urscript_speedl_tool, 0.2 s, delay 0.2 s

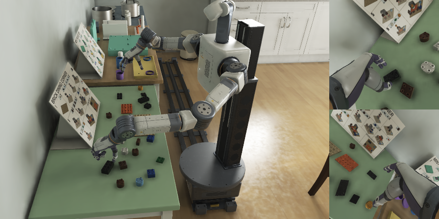R -175 745 1624, 0 100 0, -95 0 -30, 96, tips 15 -12 123, 24 105 124, 6 106 125, -10 40 66, -21 39 60. L -228 857 958, 0 100 0, 96 0 -27, 53, tips 15 -13 124, 24 -81 126, 6 -80 125, -10 -40 66, -21 -40 59. Base. Camera 918, 1 53 85, 100 -3 0

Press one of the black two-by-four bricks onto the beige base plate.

speedl(in_tool([0.000, 0.000, 0.000, 0.00, 0.00, 0.00]), a=5) # right
rq_move(0) # right
set_thumb([0.000, 0.000, 0.000]) # right
set_index([0.000, 0.000, 0.000]) # right
set_middle([0.000, 0.000, 0.000]) # right
set_ring([0.000, 0.000, 0.000]) # right
set_little([0.000, 0.000, 0.000]) # right
speedl(in_tool([-0.001, 0.000, 0.006, 0.00, 0.00, 0.00]), a=5) # left
rq_move(113) # left
set_thumb([0.000, 0.000, 0.000]) # left
set_index([0.000, 0.000, 0.000]) # left
set_middle([0.000, 0.000, 0.000]) # left
set_ring([0.000, 0.000, 0.000]) # left
set_little([0.000, 0.000, 0.000]) # left
set_base([0.000, 0.000, 0.00])
